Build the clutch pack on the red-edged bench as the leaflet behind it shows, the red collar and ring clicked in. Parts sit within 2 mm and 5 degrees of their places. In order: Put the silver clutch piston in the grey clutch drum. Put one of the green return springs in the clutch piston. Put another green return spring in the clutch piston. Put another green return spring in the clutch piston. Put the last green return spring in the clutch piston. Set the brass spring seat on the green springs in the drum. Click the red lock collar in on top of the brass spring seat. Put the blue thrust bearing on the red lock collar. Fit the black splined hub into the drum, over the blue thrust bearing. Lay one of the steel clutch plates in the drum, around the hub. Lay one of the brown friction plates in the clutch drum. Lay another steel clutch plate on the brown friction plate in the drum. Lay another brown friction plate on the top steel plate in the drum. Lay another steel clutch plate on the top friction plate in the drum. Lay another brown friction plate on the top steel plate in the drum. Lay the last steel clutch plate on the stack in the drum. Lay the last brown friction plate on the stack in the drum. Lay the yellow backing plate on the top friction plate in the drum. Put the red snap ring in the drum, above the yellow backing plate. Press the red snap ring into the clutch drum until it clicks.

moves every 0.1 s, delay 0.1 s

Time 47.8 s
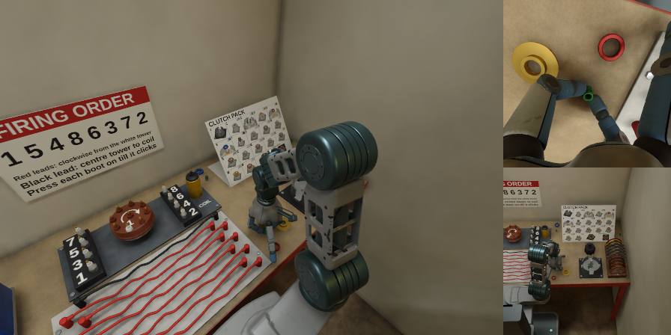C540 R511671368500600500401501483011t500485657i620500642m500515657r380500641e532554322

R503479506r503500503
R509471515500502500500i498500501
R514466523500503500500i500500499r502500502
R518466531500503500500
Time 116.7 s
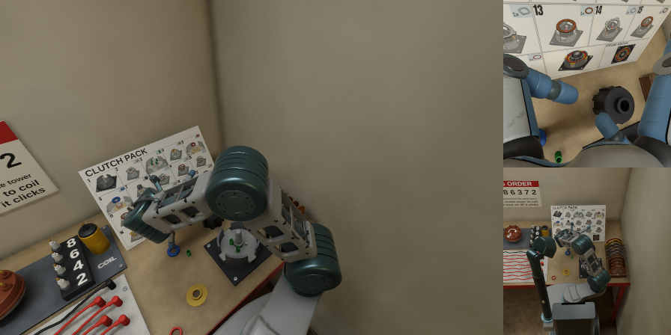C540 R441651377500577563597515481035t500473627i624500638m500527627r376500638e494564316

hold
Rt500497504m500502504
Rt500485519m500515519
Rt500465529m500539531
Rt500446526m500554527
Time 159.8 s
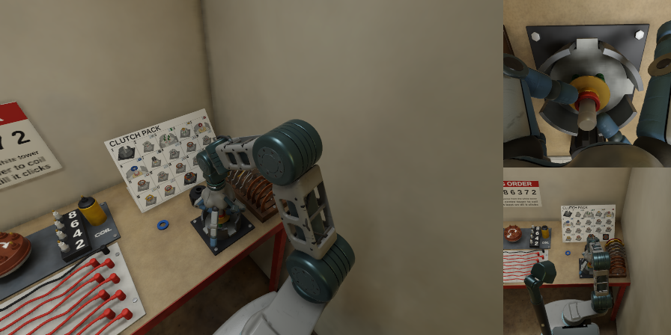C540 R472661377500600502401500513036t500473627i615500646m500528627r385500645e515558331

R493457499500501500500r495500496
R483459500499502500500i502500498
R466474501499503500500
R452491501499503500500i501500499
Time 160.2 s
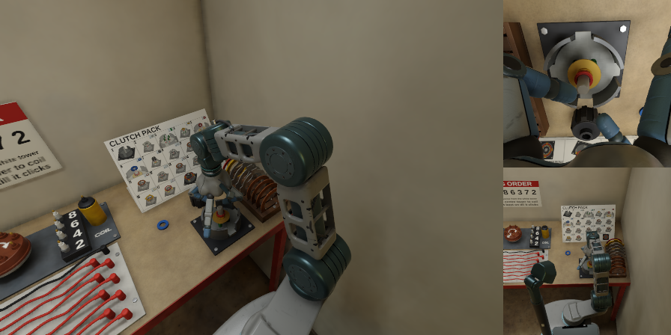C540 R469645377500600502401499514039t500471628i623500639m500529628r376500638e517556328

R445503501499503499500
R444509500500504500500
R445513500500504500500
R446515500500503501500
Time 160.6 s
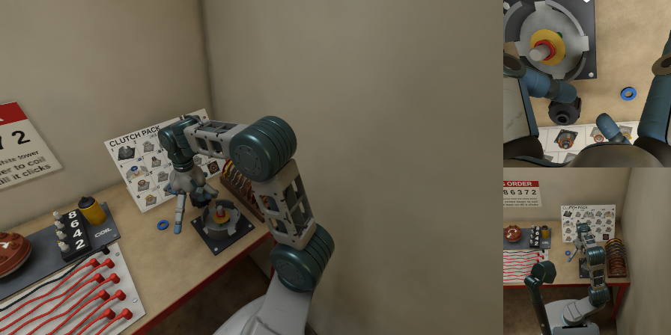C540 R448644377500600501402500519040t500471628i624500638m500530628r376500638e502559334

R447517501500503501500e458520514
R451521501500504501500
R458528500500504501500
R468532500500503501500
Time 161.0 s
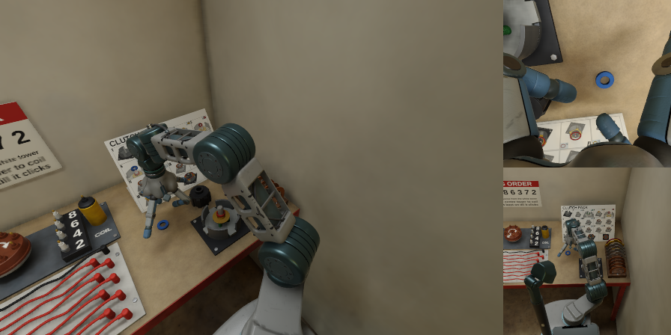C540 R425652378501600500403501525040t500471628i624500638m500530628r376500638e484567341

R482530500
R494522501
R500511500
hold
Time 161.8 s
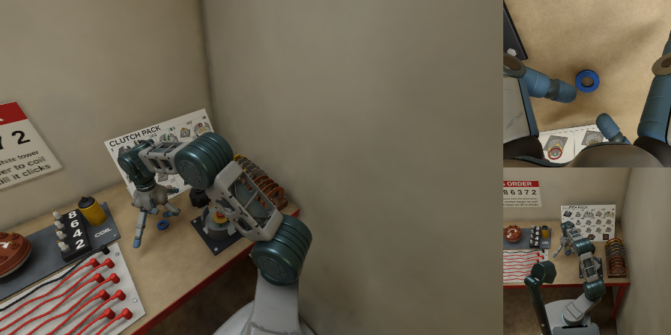C540 R416664378500600500404500527040t500471628i624500638m500530628r376500638e474573344

R500522499
R500521499
R501520500
R500518500
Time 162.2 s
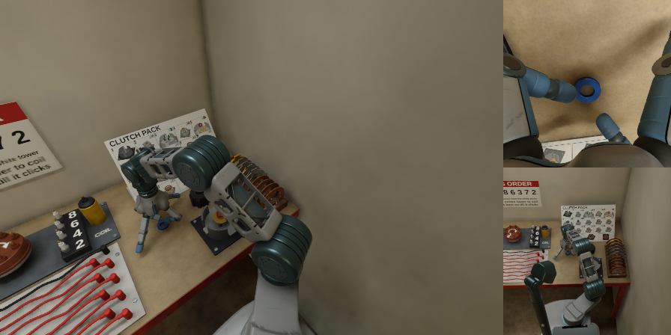C540 R416673378500600500404500527040t500471628i624500638m500530628r376500638e472576345

R500514500
R500511500
hold
Rr501500501
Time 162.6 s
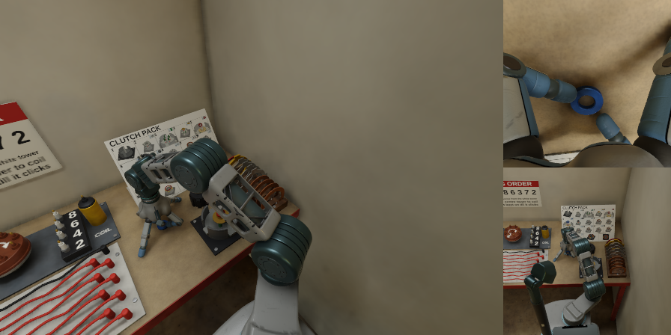C540 R416678378499600500404499527040t500471628i625500637m500530628r375500637e471578346

R501505500
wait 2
R501505500i497500502r502500502e500506501
R501506500t500505500i498500502m500495500
Rr502500502
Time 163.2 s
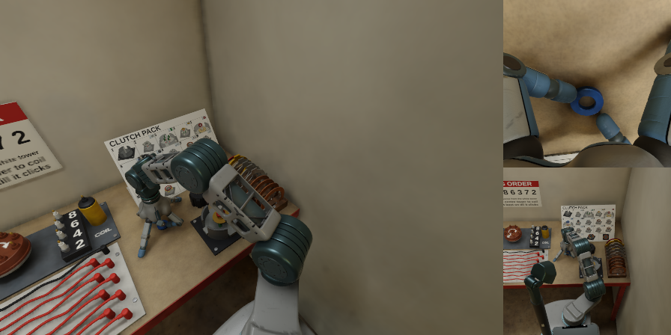C540 R416679378499600500404499527040t500471628i626500636m500530628r374500636e471578346

Rt500505500m500495500
Rt500504500m500495500
Rt500501499i496500504m500499499
Rt500502498i494500506m500497497r505500505
Ri493500507r507500507
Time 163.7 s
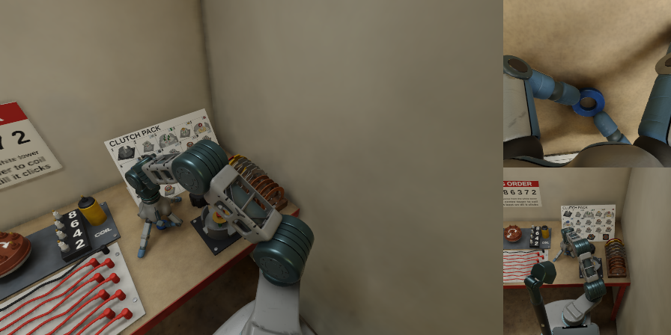C540 R416679378499600501404499527031t500476628i627500635m500525628r374500636e471579346

Rt500503498m500496497
Rm500495497
hold
hold
R501495500t500504498m500494496
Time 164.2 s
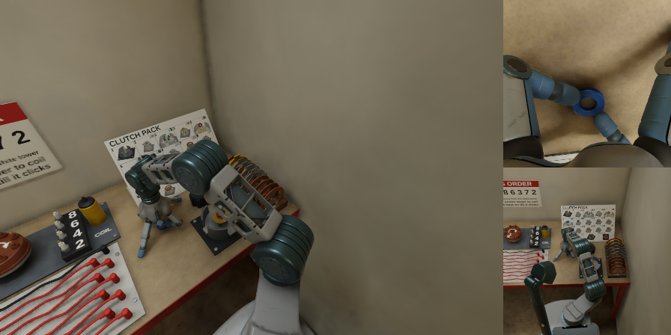C540 R416679378499600501404499527031t500476627i627500635m500525628r374500636e471579346

R501483500
R504472499t500504497i493500507r507500506
R510465499500499500500i492500506r508500506
R523463500500497500500i492500506r507500506
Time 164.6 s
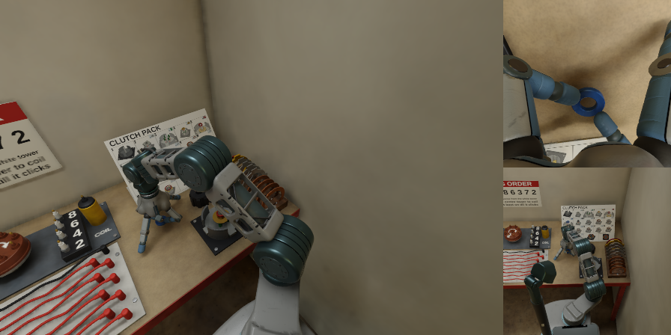C540 R418670378500600500404500527030t500476628i619500642m500525628r381500643e474576345

R536463501500496500500i493500505r507500505
R546466500500496500500i493500505r507500505
R549470500500497500500i493500505r506500504
R550474500499497499500i493500505r506500504
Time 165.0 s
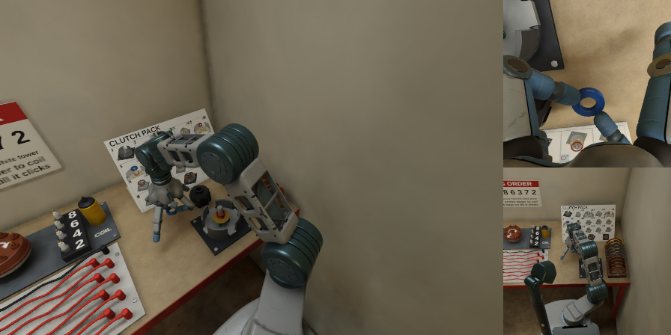C540 R433655378499600501402499522030t500476627i611500649m500525628r390500649e487566340

R551476500499496499500
R553478500500496500500
R553481500500497500500i501500499m500493495r502500501
R551489500500497499500
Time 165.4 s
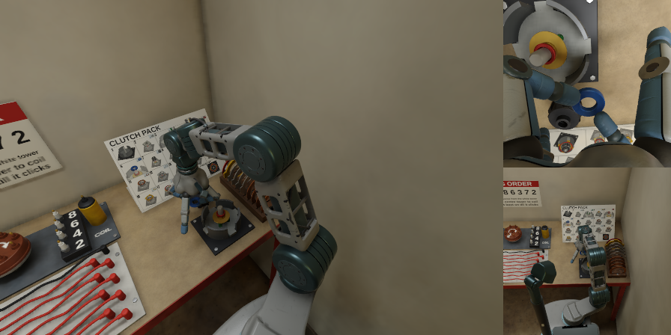C540 R455645377498600501401498517030t500476627i605500653m500525628r394500652e506558333

R545500500499496499500
R531511501i498500501r502500501
R516517501500499500500i496500502r502500501
R505513500
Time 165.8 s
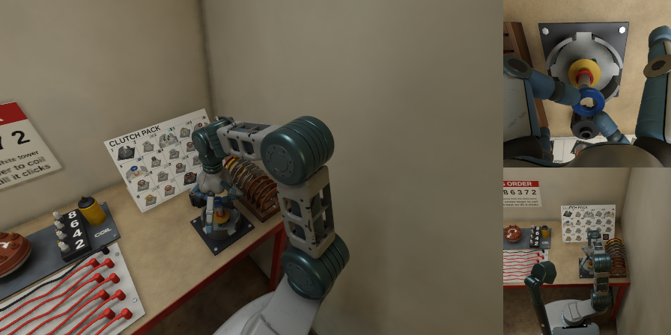C540 R471647377499600500401498513030t500476627i606500652m500525628r396500653e518555328

hold
Ri496500502r502500501
R500500500
R500501500
R501505500i497500501r502500501
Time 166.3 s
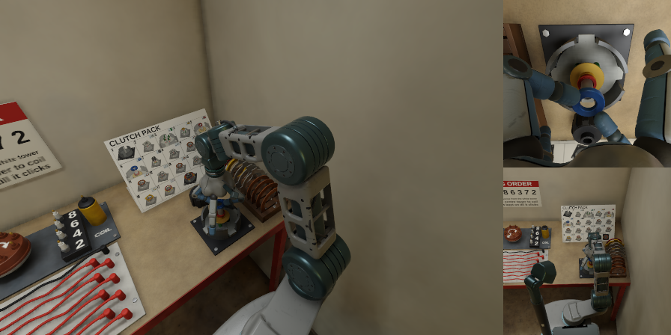C540 R472649377499600501401499512030t500476627i601500654m500525628r398500654e519555328

R501510500
R500513501
R500513500
R500513500e499507503
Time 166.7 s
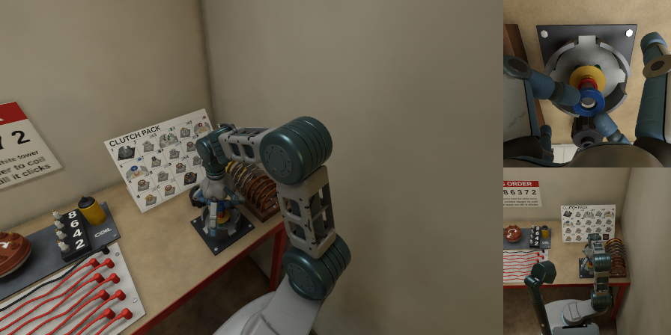C540 R472653377499600501401499512030t500476627i598500655m500525628r400500655e518556329

R500513500e498505503
R501512500e498504503
R499510500e498502502
R500505499
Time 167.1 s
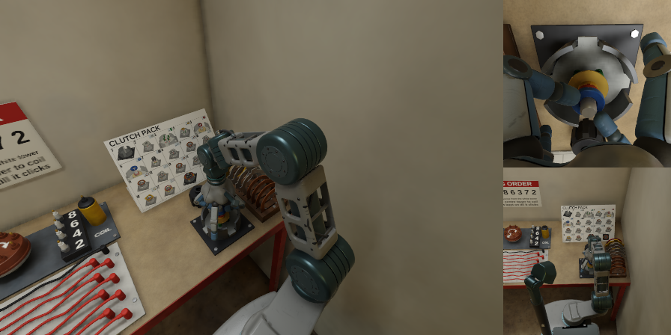C540 R472658377499600501401499512030t500476627i598500655m500525628r400500655e517558330

R500502500
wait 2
Rt500502498m500495496r501500500
Rt500501500m500498499
Rt500499500m500501500r499500500
Rt500497500m500504500r499500500
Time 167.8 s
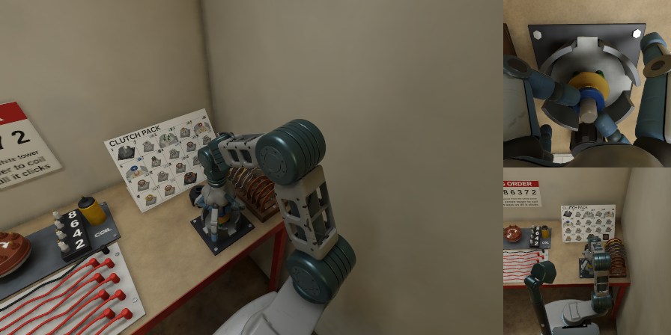C540 R472659377499600501401499512030t500476627i598500655m500525628r401500655e516558331

Rt500495500m500505500
Ri503500498m500504500r497500498
Ri513500493r488500493
Ri518500489r483500489
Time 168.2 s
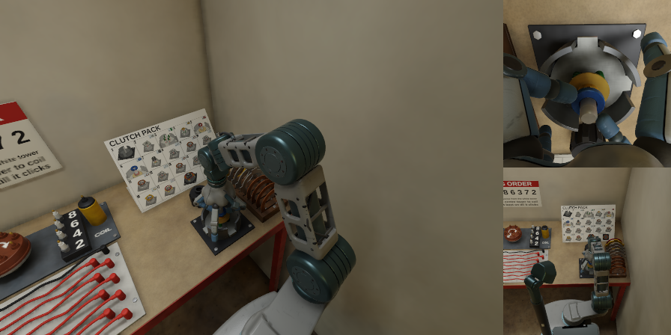C540 R472660377499600501401499512039t500471627i599500655m500529628r398500654e516558331

R500497500i516500490r483500488
R500486500i513500491r488500490
R500475500i509500493r494500495
R500471500i508500494r495500495
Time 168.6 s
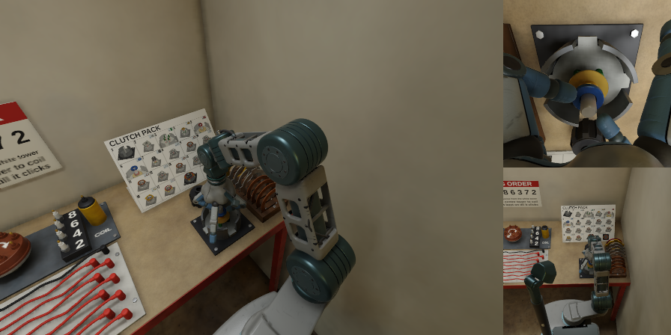C540 R473656377499600501401499512040t500471628i618500643m500530628r380500642e517558330

R500475500
R500486500r497500497
Ri501500499
hold
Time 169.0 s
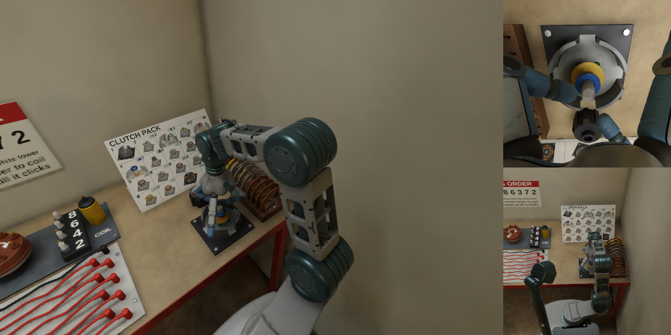C540 R473647377499600501401498512040t500471628i624500638m500530628r377500639e519556327

R500500500
Rt500500501
Rt500493510i496500503m500506510r504500504
Rt500476525i487500511m500526526r514500511
Rt500456529i476500516m500549530r524500516
Rt500446519i474500516m500557520r527500516
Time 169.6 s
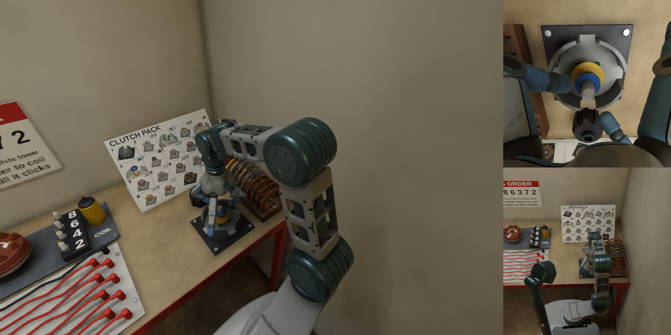C540 R473647377499600501401499512067t500456645i617500644m500542644r383500644e519556327

Rt500462507i480500511
Rt500481500i489500505m500523499
Rt500492499
hold
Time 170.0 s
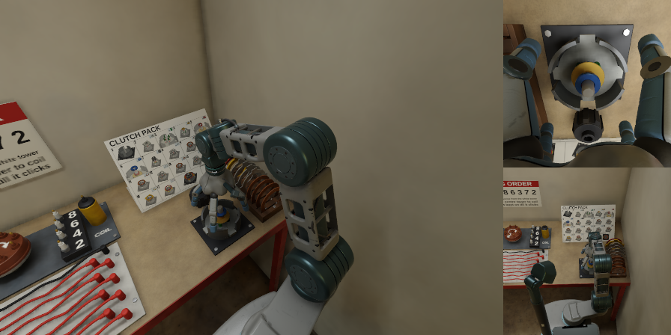C540 R473647377499600501401499512160t500410658i595500657m500592657r405500657e519556327

R498499501t500503499i494500500m500495500r506500500
R492497508500502500500t500504500i495500500
R486494517500503500500t500510500i490500500m500489500r511500500
R481492523500504500500t500502500i496500501m500495501r505500501
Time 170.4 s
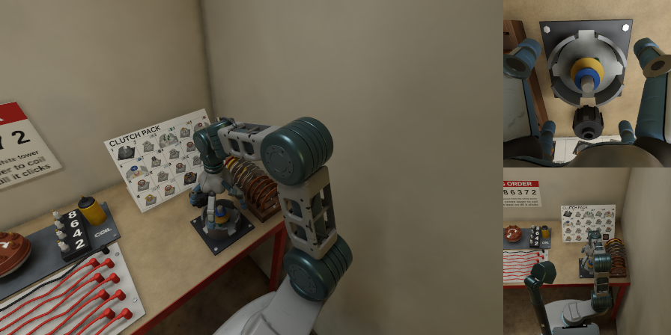C540 R470646379499600501401499514158t500411658i589500658m500589657r411500657e518556329

R479492525500505500500t500506502i491500503m500490503r510500503
R479492525500505499500t500508500i492500500m500495500r505500500
R479492525500505499500t500510499i491500499m500491499r510500499
R478492525500505500500t500508498i494500498m500493498r508500498
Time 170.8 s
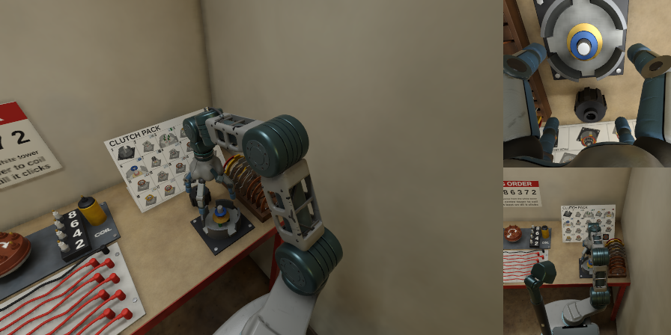C540 R462643390500600500402500521140t500420659i580500659m500579659r420500659e510559337

R478494525500505500500t500509499i492500499m500491499r509500499
R479497526500505500500t500512500i490500500m500489500r511500500
R479500525501505500500t500513500i489500500m500488500r512500500
R481507522501506500500t500505500i489500500m500489500r511500500e480515518
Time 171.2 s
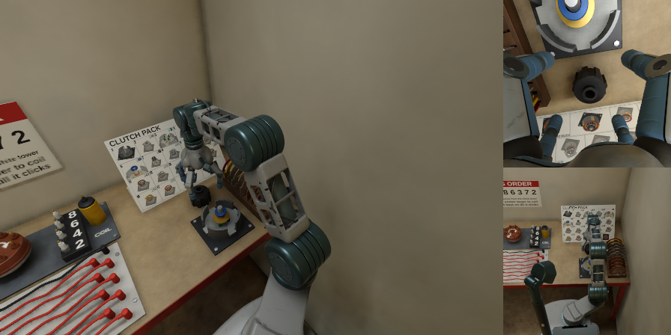C540 R453641401500600499404500528117t500433657i570500658m500569658r431500657e501563346

R484515518500505500500t500505500i491500500m500496500r505500500e484517517
R491520512500503500500t500503500i496500500m500496500r504500500
R496520506501502500500t500501500i500500499m500499500r502500500
R499512501t500504500i495500500m500492500r508500500
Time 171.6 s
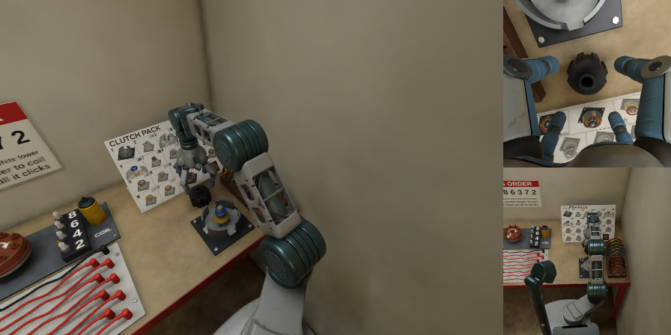C540 R448647408500600499406501534103t500439657i561500658m500561658r439500657e493570353

Rt500501500i500500499m500499500r501500500
R500500500t500504500i494500500m500495500r505500500
Rt500499500i501500500m500502500r498500500
R500501500t500499500i501500500r498500500
R500509500500502500500i502500500
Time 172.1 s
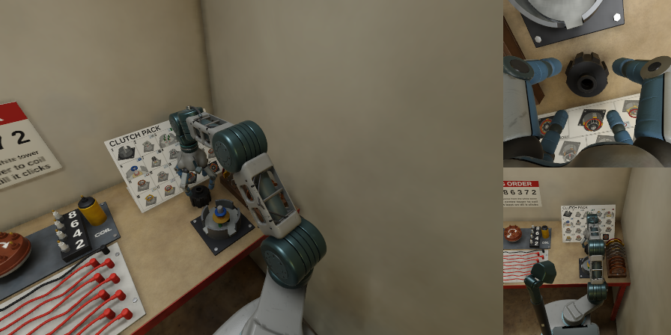C540 R448649408500600500406500535097t500441657i558500657m500558658r443500657e493570353

R499517501500503500500
R499522501500503500500
R500522500
R500521500
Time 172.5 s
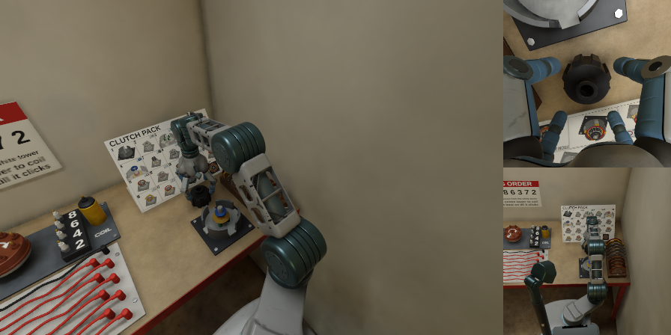C540 R447657408500600500408500538100t500440657i560500657m500559658r441500657e492572354

R500518500
R500515500
R500510500
R500505500
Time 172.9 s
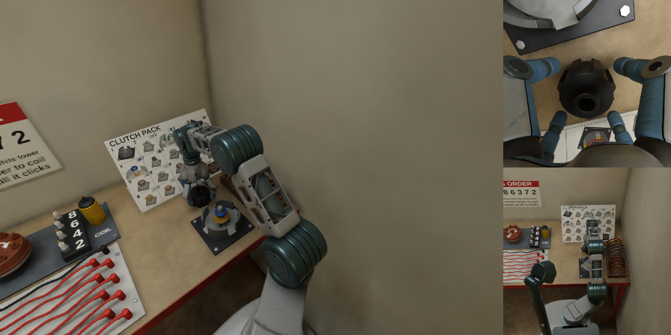C540 R447664408500600500408500538100t500440657i560500657m500559658r441500657e491574356

hold
hold
Rt500505500i495500500m500495500r505500500
hold
Rt500505500i495500500r505500500
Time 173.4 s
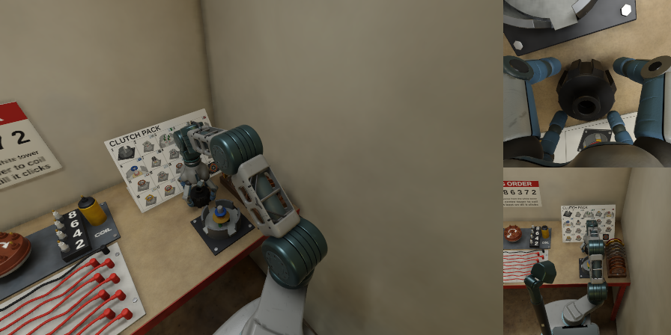C540 R447665408500600500408500538096t500442657i558500657m500558658r443500658e491575356

Rt500505500i495500500m500495500r505500500
Rt500505500i495500500m500495500r505500500
Rt500505500i495500500m500495500r505500500
Rt500505500i495500500m500495500r505500500
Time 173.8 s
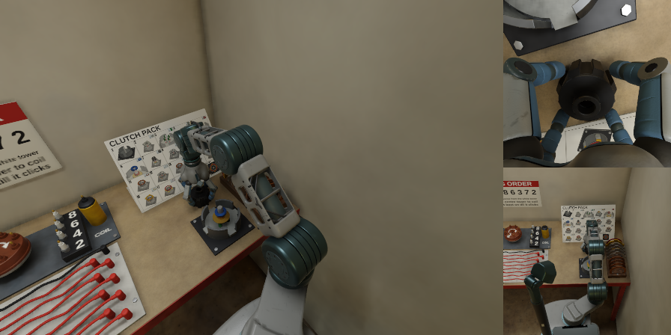C540 R447665408500600500408500538084t500449657i552500657m500552658r448500658e491575356

Rt500505500i495500500m500495500r505500500
Rt500505500i495500500m500495500r505500500
Rt500505500i495500500m500494500r505500500
Rt500505500i495500500m500494500r505500500
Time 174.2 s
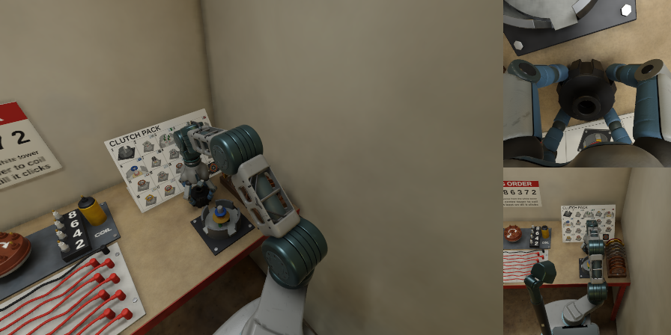C540 R447665408500600500408500538074t500454658i547500658m500547658r454500658e491575356

Rt500501500i495500500m500494500r505500500
Ri495500500m500499500r500500499
Rt500505499i493500498m500492498r508500498
Rt500514496i481500494m500480494r520500494
Rt500521493i471500489m500469488r531500489
Rt500522492i469500488m500467487r532500488
Rt500521493
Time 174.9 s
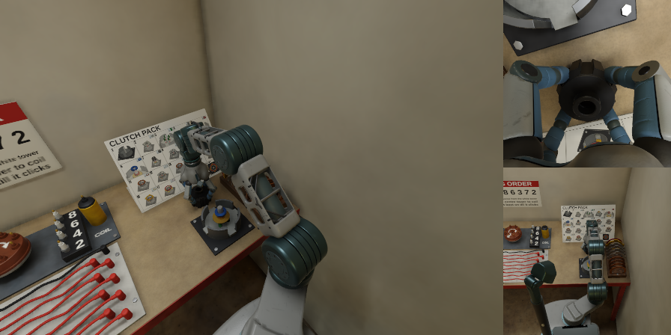C540 R447665408500600500408500538066t500457657i542500657m500543657r457500657e491575356

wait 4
R500499500
hold
hold
R501488499
R502476498500501500500
R506465492500502500500
R511459485500502500500
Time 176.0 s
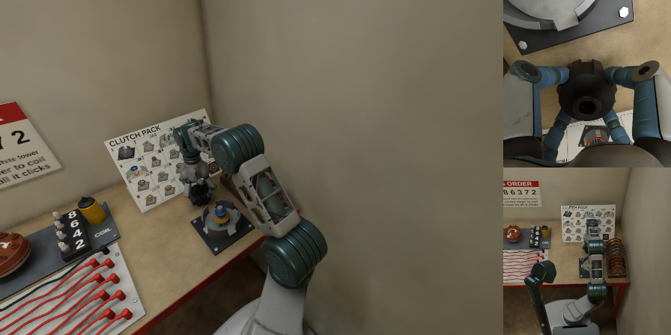C540 R448661408500600500408500539066t500457657i542500657m500543657r457500657e492573355

R518459478500503500500
R522462474500503500500
R524465470500503500500e529482473
R525467468499503500500
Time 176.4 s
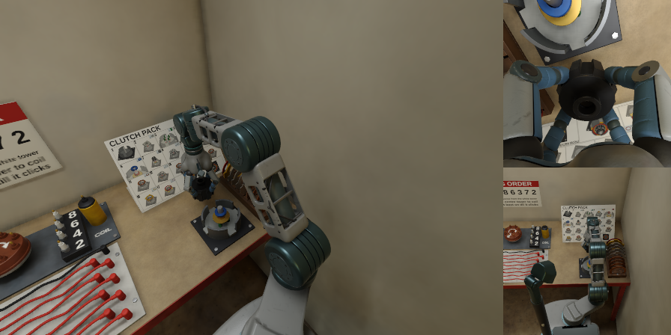C540 R454645399500600501409500542066t500457657i542500657m500543657r457500657e500564345

R527469467499503500500
R527473467499503500500
R526484468499503499500
R524496471500503499500
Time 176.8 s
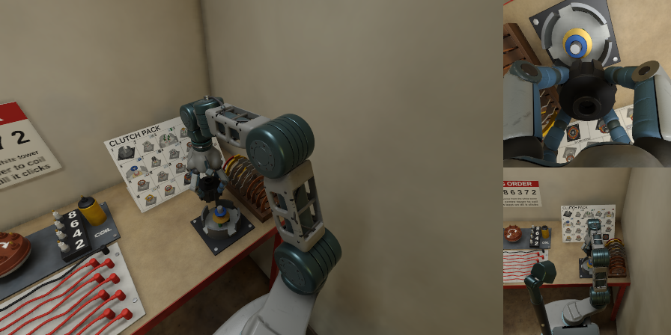C540 R465632386500600500411499546066t500457657i542500657m500543657r457500657e513556332

R516508481500502500500
R508513490499501500500
R502510497
hold
